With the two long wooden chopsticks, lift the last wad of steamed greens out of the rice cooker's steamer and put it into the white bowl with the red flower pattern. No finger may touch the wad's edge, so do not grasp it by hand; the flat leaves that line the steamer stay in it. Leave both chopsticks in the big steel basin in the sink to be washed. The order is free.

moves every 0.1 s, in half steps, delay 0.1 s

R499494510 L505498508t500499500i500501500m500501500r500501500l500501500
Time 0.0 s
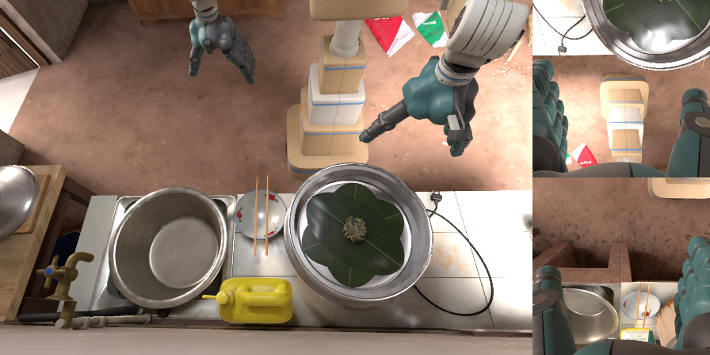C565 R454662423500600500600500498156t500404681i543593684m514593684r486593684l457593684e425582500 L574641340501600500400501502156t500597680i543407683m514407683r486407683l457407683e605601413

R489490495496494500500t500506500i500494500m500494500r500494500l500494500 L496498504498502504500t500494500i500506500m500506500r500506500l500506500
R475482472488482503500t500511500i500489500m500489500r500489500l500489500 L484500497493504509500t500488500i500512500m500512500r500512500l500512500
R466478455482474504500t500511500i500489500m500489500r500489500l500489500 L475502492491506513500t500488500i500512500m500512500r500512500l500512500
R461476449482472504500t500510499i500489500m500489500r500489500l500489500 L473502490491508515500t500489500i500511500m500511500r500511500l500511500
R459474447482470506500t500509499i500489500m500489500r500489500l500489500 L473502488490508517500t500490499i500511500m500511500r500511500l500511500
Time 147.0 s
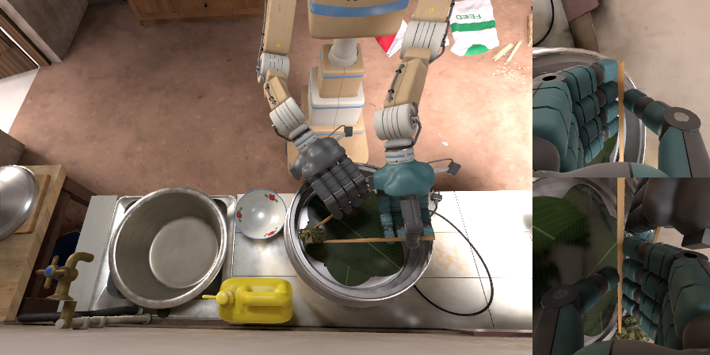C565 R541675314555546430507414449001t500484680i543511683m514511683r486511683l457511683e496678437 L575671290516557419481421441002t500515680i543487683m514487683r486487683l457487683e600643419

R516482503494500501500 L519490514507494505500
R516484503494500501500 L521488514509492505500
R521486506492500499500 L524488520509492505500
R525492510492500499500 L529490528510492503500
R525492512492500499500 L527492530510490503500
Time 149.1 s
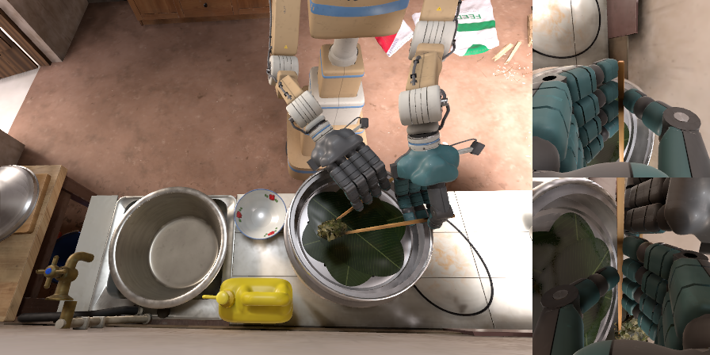C565 R553671317557534425505408461001t500484680i543511683m514511683r486511683l457511683e503684442 L587668300524572435498434425002t500515680i543487683m514487683r486487683l457487683e604641417

R507494507 L507494511504498502500
R511494509498498502500 L511494515508494503500
R515492511 L514490517510494503500
R515492513496498500500 L516490521512494503500
R515490515496498500500 L518490524512494505500
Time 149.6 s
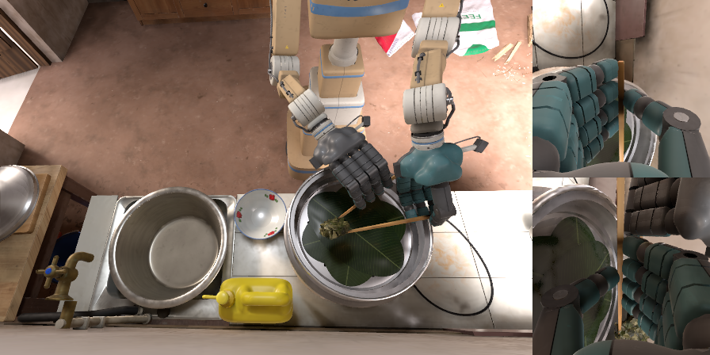C565 R555670319557534425506407463001t500484680i543511683m514511683r486511683l457511683e505685443 L589667302526577442503440420002t500515680i543487683m514487683r486487683l457487683e604636415

R513490515496498502500 L516488527515492507500
R513488515498496502500 L517488529516492505500
R514488517498496502500 L515488531516492505500
R514490517498498504500 L515492533517492507500
R514492519 L513490535515492507500
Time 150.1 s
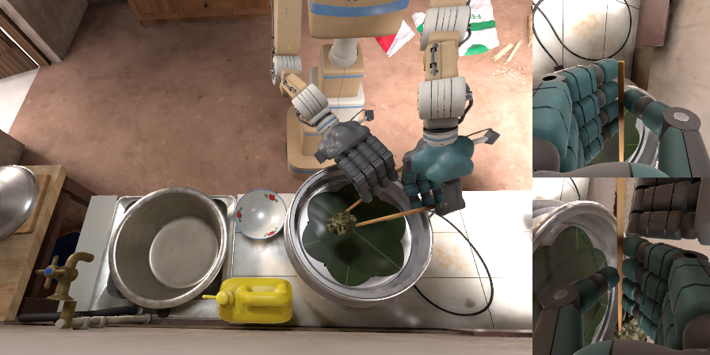C565 R558668323558534426509407465001t500484680i543511683m514511683r486511683l457511683e507686444 L593665308525586456512452413002t500515680i543487683m514487683r486487683l457487683e606627413

R512488519500498502500 L511492537515492507500
R510490519500498504500 L512494539515490507500
R508492519500500504500 L510496539515490507500
R508496521502500504500 L506496542515492507500
R506496522502498504500 L504498542515492507500
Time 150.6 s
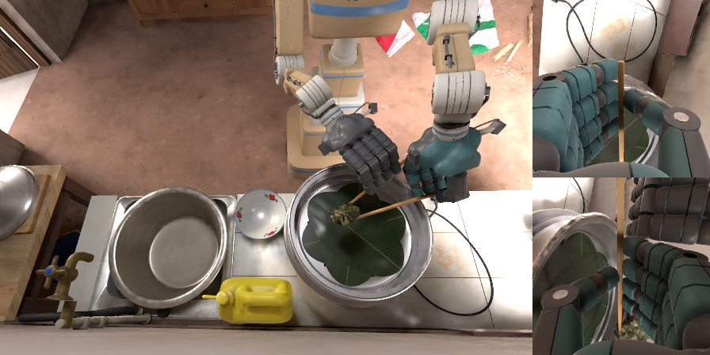C565 R560667327558536426512407464001t500484680i543511683m514511683r486511683l457511683e510688446 L594664317523593471523466409002t500515680i543487683m514487683r486487683l457487683e607623412

R502496522502498504500 L504500542515492509500
R498498522500498504500 L502502542517492509500
R498500522501496506500 L498504540517492507500
R494502521501496506500 L494504541515492507500
R488504519502494504500e492498497 L472468521503494510500e471390515
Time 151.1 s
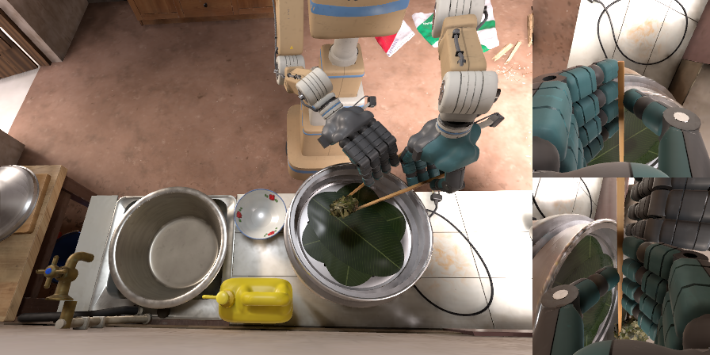C565 R559668333558539428517408463001t500484680i543511683m514511683r486511683l457511683e509689448 L592666325518597487532482407002t500515680i543487683m514487683r486487683l457487683e607616412

R484504518502492504500 L488508545513488507500e471404515
R477502516500492504500 L496524569519486506500
R475506512502490504500 L491530557515486507500
R477500508502488504500 L482502542509486507500
R475500508502488504500 L488528545512486505500
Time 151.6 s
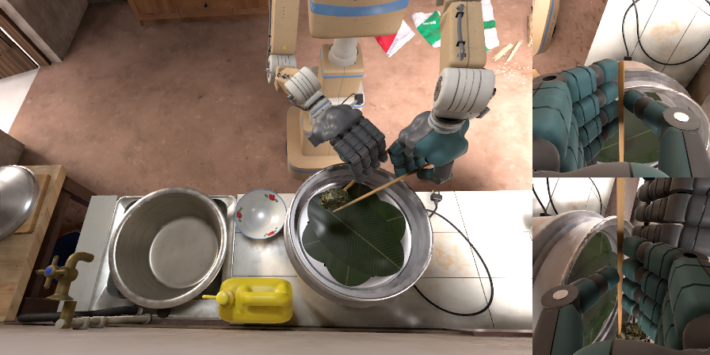C565 R553670336562543434523410463001t500484680i543511683m514511683r486511683l457511683e499688448 L586668333512599498545493411002t500515680i543487683m514487683r486487683l457487683e601600415

R478498506502488502500 L485508535507488505500
R482498504502490502500 L487506531505490506500
R486496503500492502500 L491500529502492504500
R494496505 L498502524
L504498518500498502500
